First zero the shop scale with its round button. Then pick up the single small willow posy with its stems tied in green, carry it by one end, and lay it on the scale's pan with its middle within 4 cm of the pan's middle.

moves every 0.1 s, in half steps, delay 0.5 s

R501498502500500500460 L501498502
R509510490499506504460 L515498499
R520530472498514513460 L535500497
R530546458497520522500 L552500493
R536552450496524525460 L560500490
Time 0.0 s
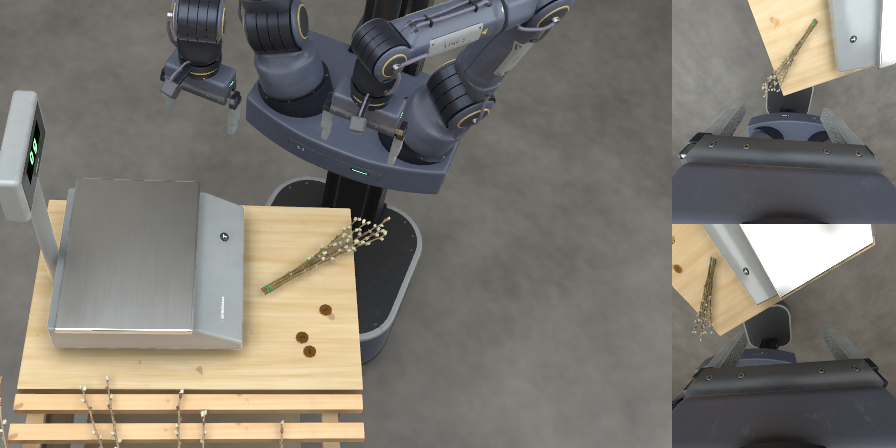C556 R476792497500600500407500537110e478725575 L545780478500600500407500537110e611723519

R539556448495528527460 L558498491
R538556449493528528460 L552498493
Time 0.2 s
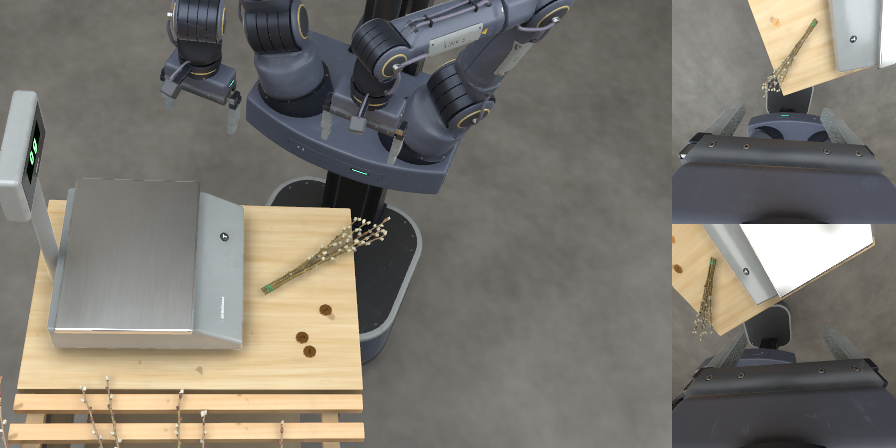C556 R476792497500600500407500537110e478725575 L545780478500600500407500537110e611723519

R538558449491528529460 L547498495
R536558452488526527460 L539500497
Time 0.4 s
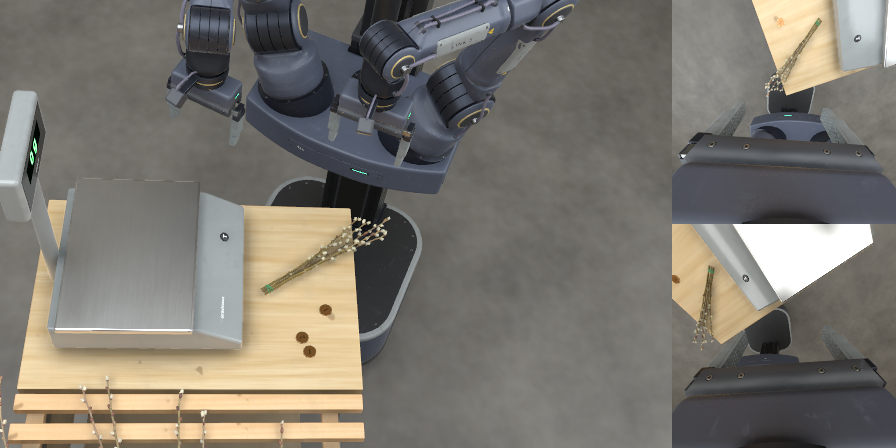C556 R478796493494600500410494543101e478725572 L549780478500600500407500537110e613723520

R534560452488526525464 L525500498
R531564454486526526500
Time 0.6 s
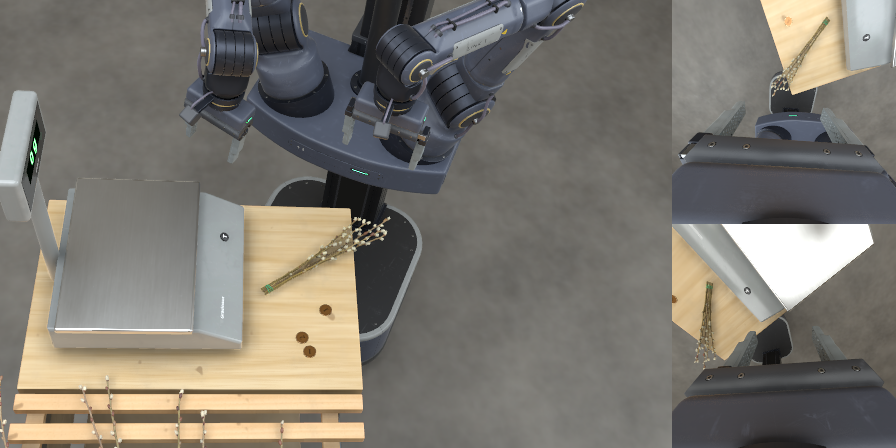C556 R482802488484599500415487551072e479725565 L555780476500600500407500537110e617724522

R522562461487522524500
R514562468489518518500
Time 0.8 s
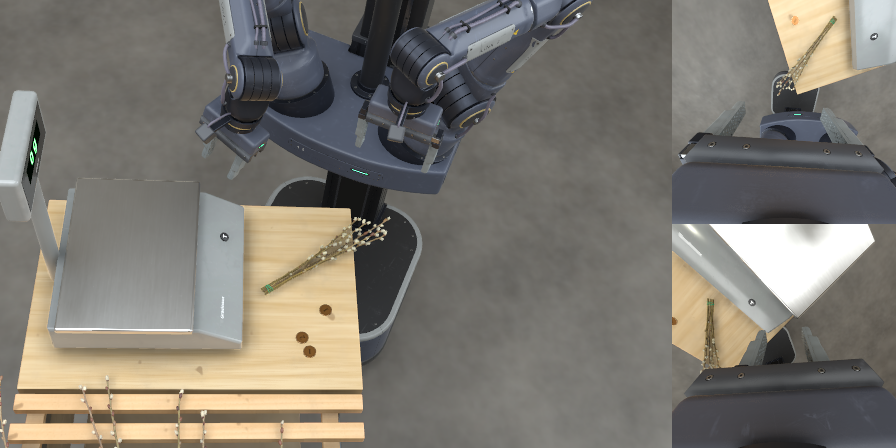C556 R486808482474597499423479560043e482726557 L560780475500600500407500537110e621724524

R505556477493512511500 L499498504
R494546487
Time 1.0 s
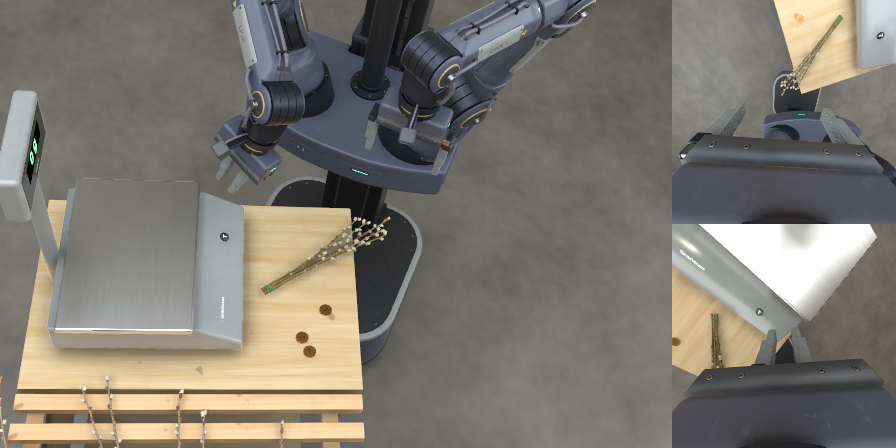C556 R490814477464593499431475568014e486728548 L564780475500600500407500537110e623724525

R492530494498500501500
R494514500
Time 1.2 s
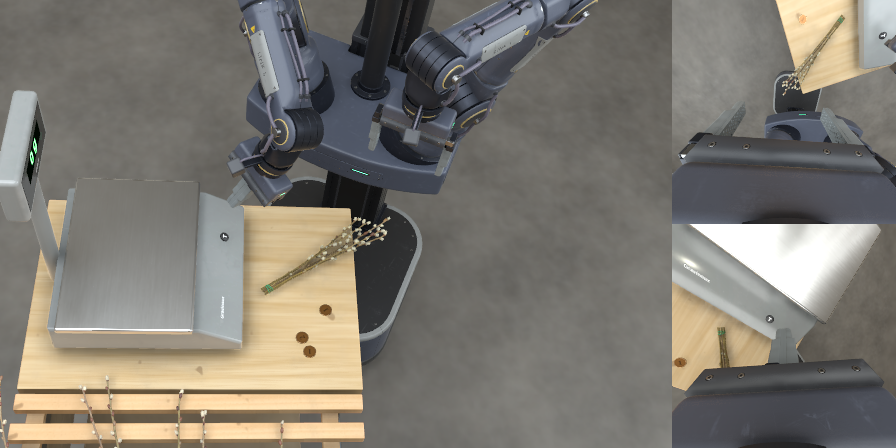C556 R493821472456590498440472575000e492730539 L565780474500600500407500537110e624724526

hold
hold
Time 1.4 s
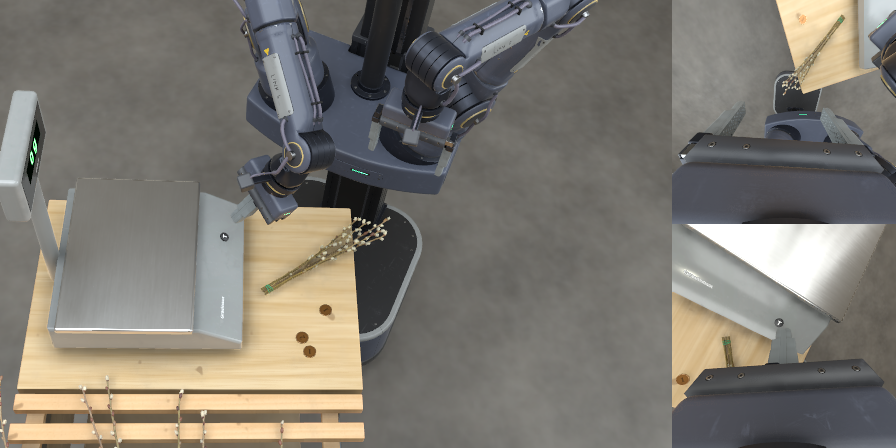C556 R494828468450587498447471579000e497733531 L565780474500600500407500537110e624724526

hold
hold
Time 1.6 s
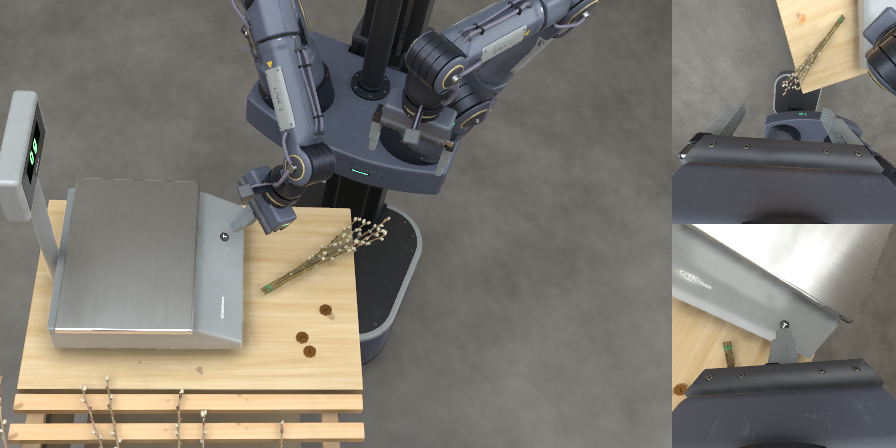C556 R493832467449586498448471580000e499736528 L565780475500600500407500537110e624724526

R499498504
L499498504
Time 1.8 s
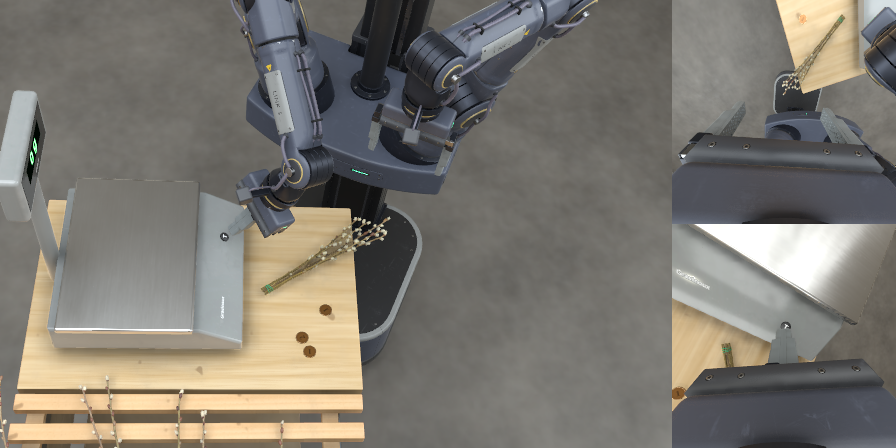C556 R493833467449586498448471580000e499736527 L565780475500600500407500537110e624724526

hold
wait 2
R499500503
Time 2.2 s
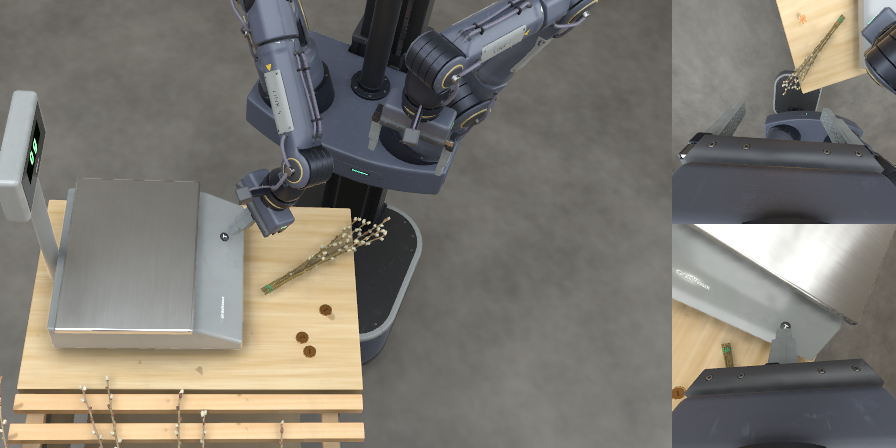C556 R493833467449586498448471580000e499736527 L565780475500600500407500537110e624724526

R497504503
R495506504
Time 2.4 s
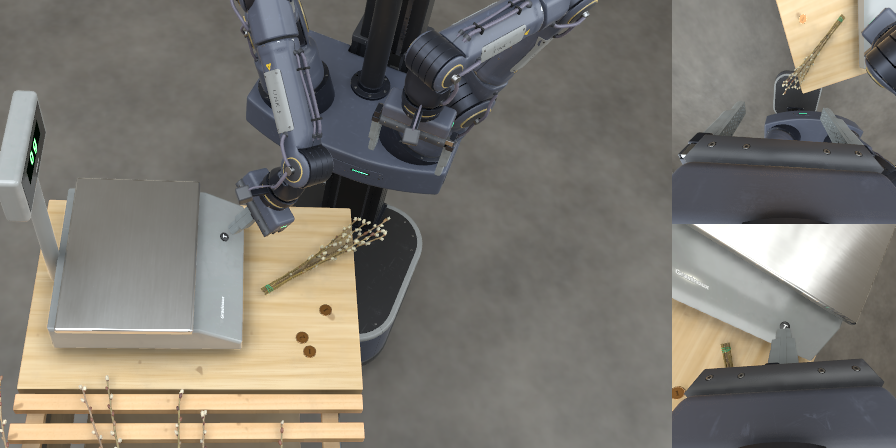C556 R493833467449586498448471580000e499736527 L565780475500600500407500537110e624724526

R495508504
R495510504
R495510504
R494510502
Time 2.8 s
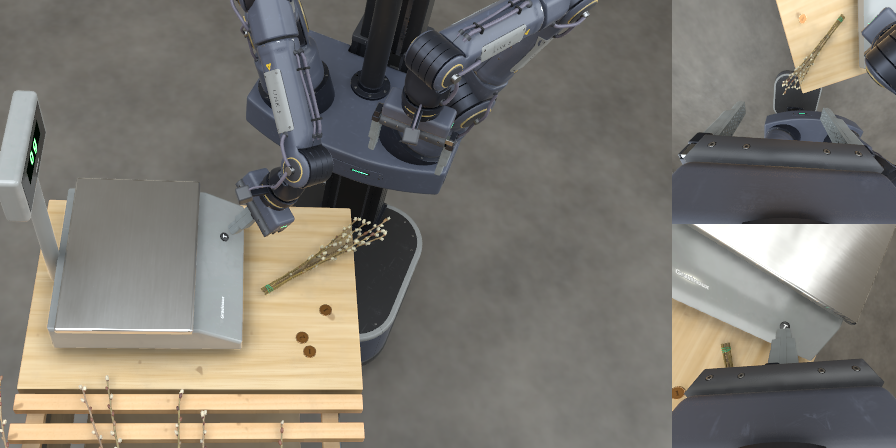C556 R493833467449586498447471580000e499736527 L565780475500600500407500537110e624725526

R495508504
R495508504
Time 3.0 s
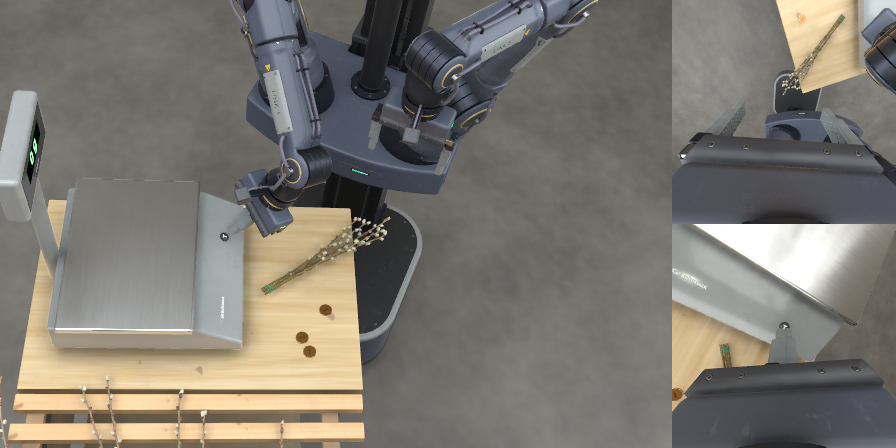C556 R492834467449586498448471580000e499736527 L565780475500600500407500537110e624725526

R494508502
R492510503
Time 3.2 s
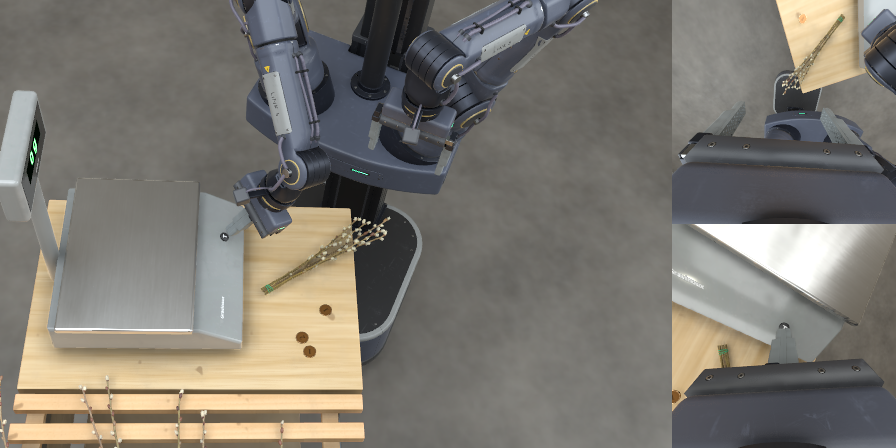C556 R492835467449586498448471580000e499737526 L565780475500600500407500537110e624725526

R494510502
R494510502
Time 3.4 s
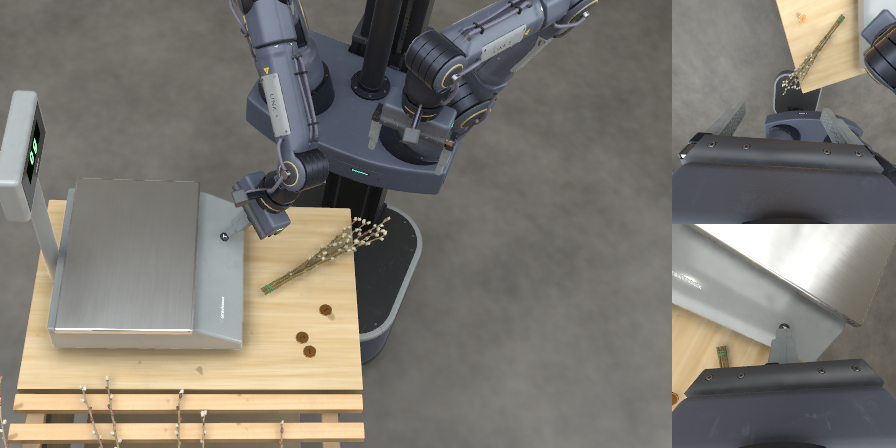C556 R491837467449586498448471580000e499737526 L565780475500600500407500537110e624725526

R494508502
R492508503
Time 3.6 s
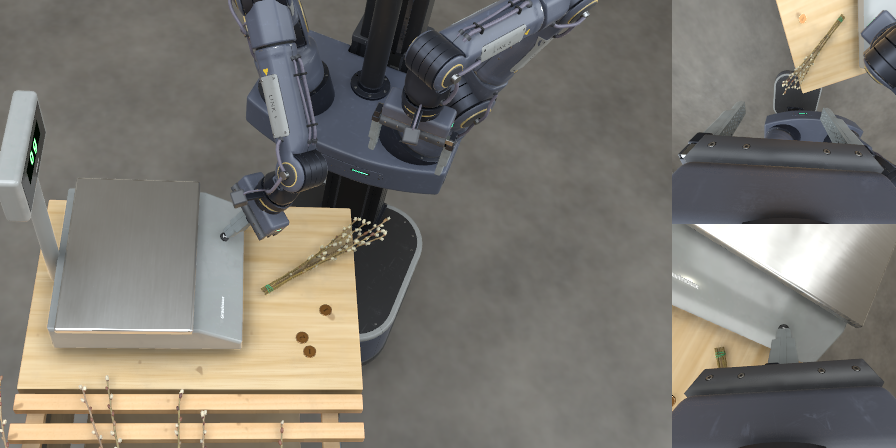C556 R491837468449586498448471580000e499737526 L565780475500600500407500537110e624725526

R492508503
R492510503
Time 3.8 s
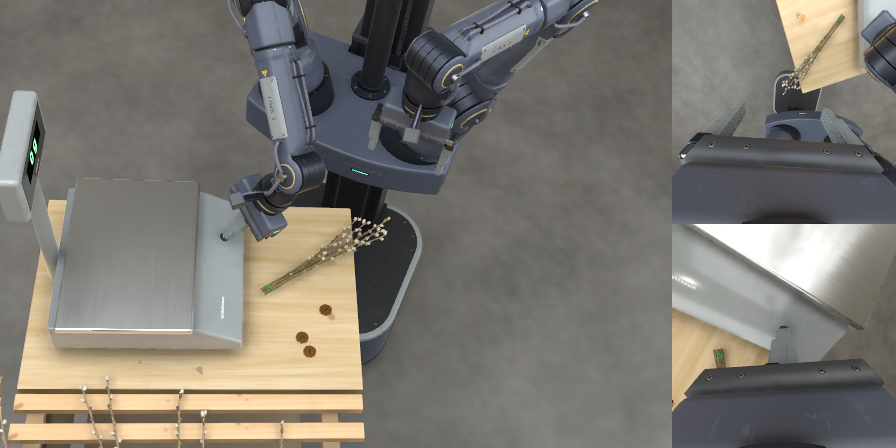C556 R490839468449586498448471580000e499738525 L565780475500600500407500537110e624725526

R492514501
R488518502
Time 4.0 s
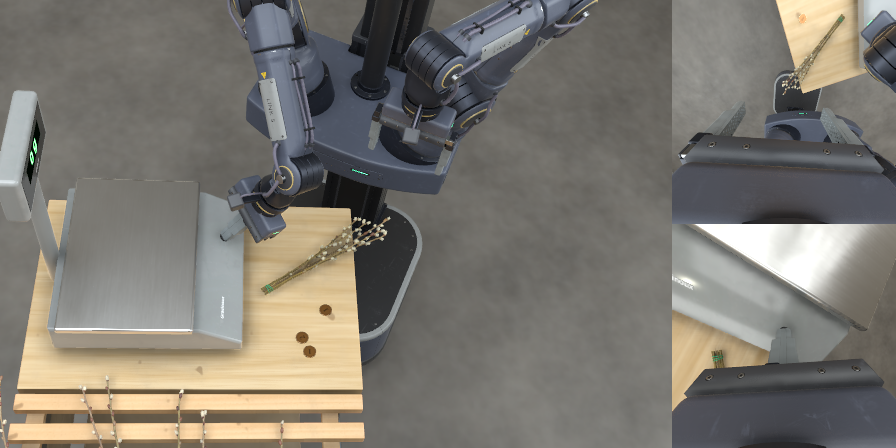C556 R490840468449586498448471580000e498738525 L565780475500600500407500537110e624725526

R485522501500500500500
R498500501
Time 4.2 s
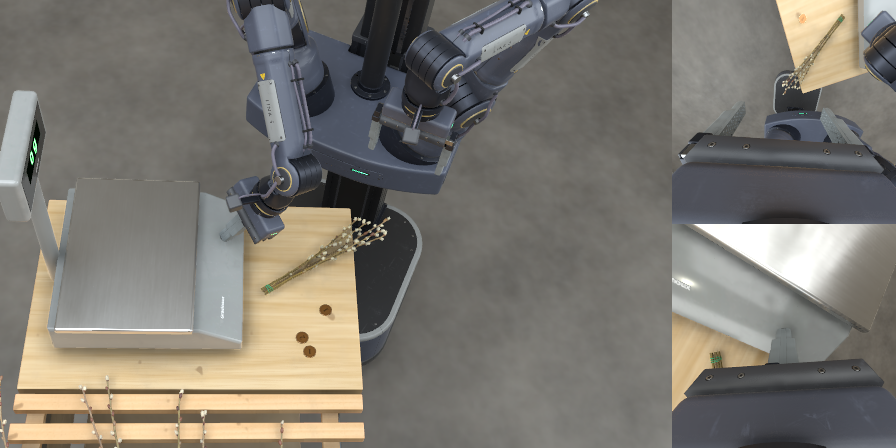C556 R489841468449586498447471580000e498738524 L565780475500600500407500537110e624725526

hold
hold
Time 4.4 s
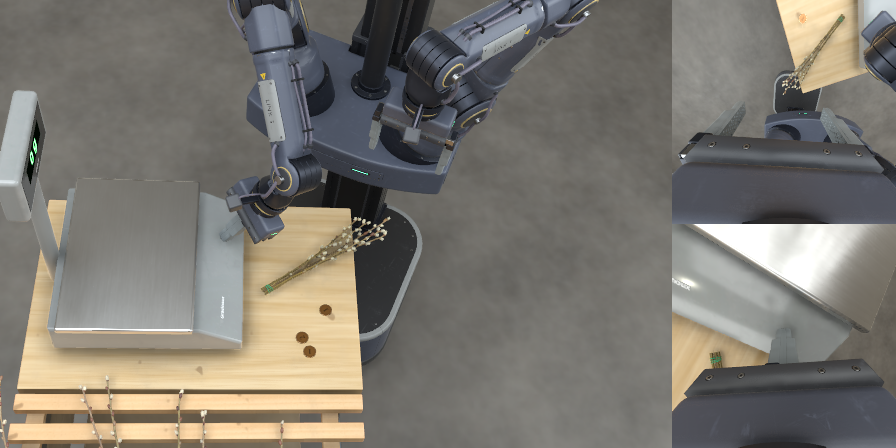C556 R489841468449586497447471580000e498738524 L565780475500600500407500537110e624724526

hold
hold
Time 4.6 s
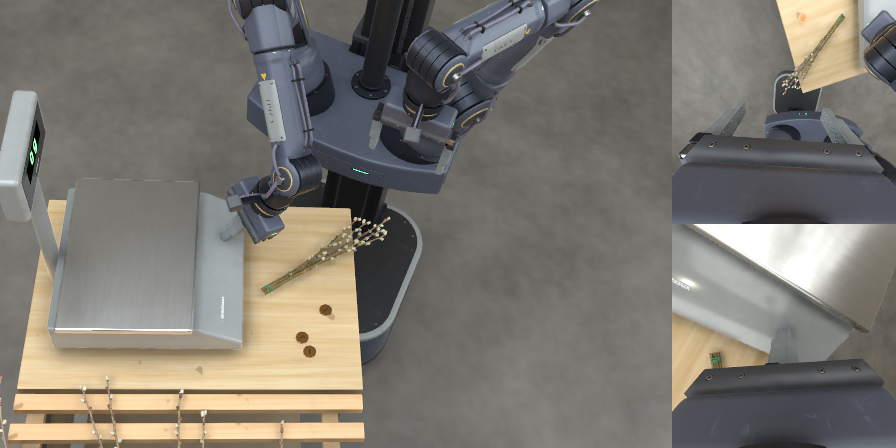C556 R489841468449586497447471580000e498738524 L565780475500600500407500537110e624724526

hold
R516482499498500494500
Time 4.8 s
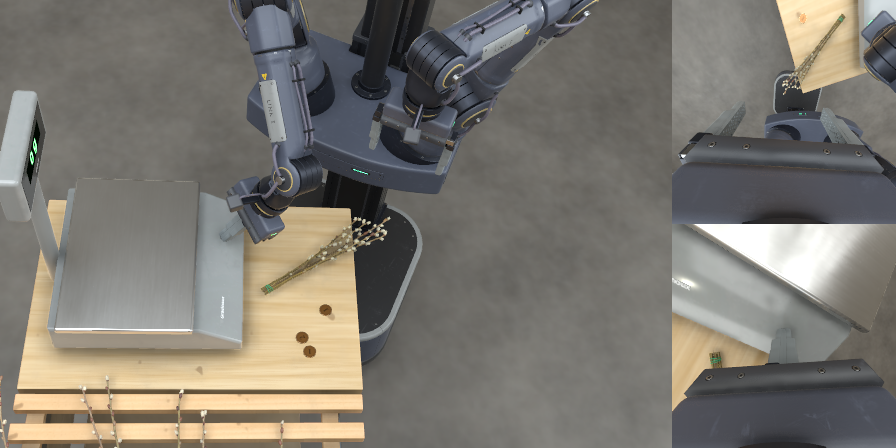C556 R489840467449586498448471580000e499738524 L565781475500600500407500537110e624724526

R540464493496500489540
R566464477491498480540
R582478461489498474540
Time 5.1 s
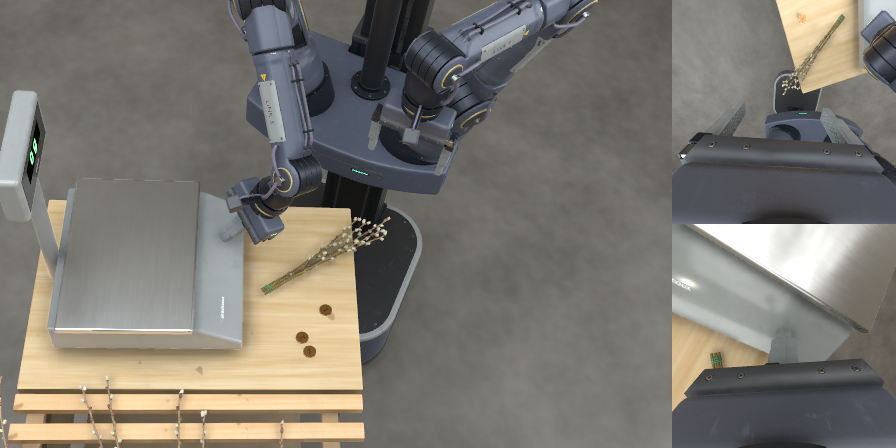C556 R489841467449586498447471580000e499738524 L565780475500600500407500537110e624725526

R582504455488498470540
R574528456488498472540
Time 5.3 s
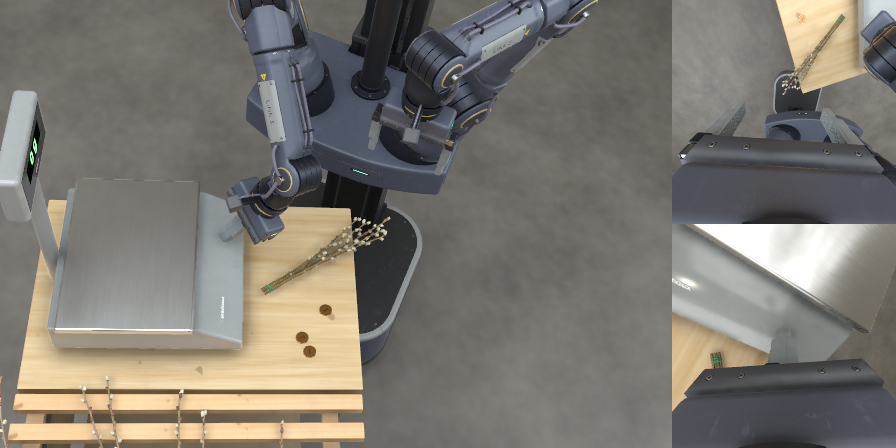C556 R489840467449586498447471580000e499738524 L565780475500600500407500537110e624725526

R554542467490500476500
R540548476491500480500
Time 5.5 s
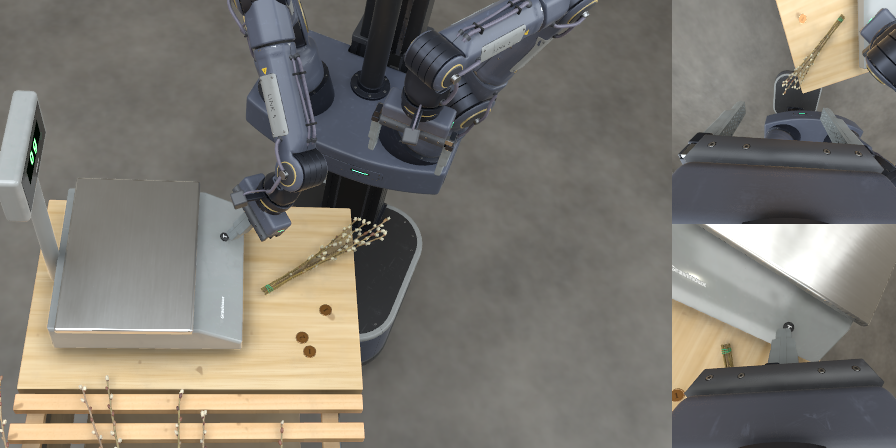C556 R494836466454589496446476580000e498737526 L565780475500600500407500537110e624725526

R527548486
R515540495499498496500
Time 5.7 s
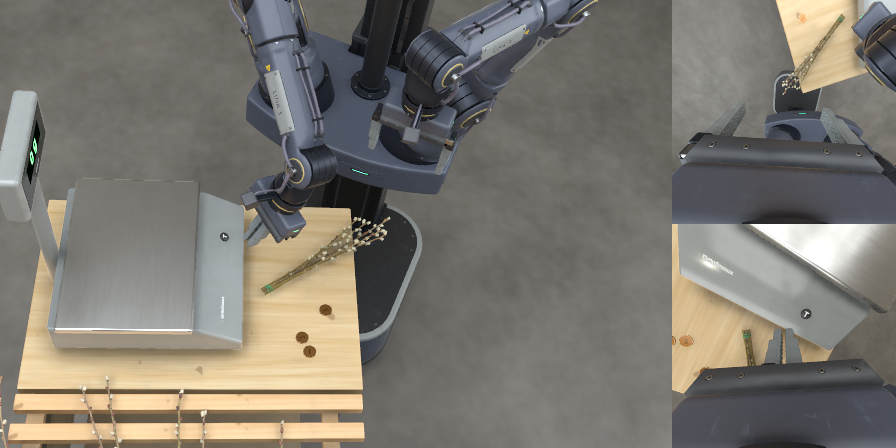C556 R503835461463592492443485581012e498737526 L565780475500600500407500537110e624725526

R508524497499498498500
hold
